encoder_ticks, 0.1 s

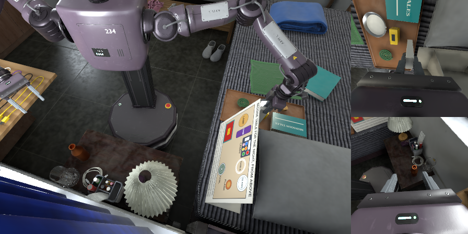R joints 72 131 -80 138 -42 35 -124, 307 -323 356, 40 58 -71, 82 -57 0, 70. L joints 31 105 -67 67 -67 31 -45, 206 701 222, -3 -13 -99, 97 -24 0, 20. Torso joints 508. Base. Camera 717 295 973, -51 -3 -86, -4 100 -1
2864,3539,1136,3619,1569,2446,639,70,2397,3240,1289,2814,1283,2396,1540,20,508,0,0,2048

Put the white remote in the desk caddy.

2864,3539,1136,3619,1569,2446,639,70,2390,3256,1316,2817,1253,2401,1528,11,508,0,0,2048
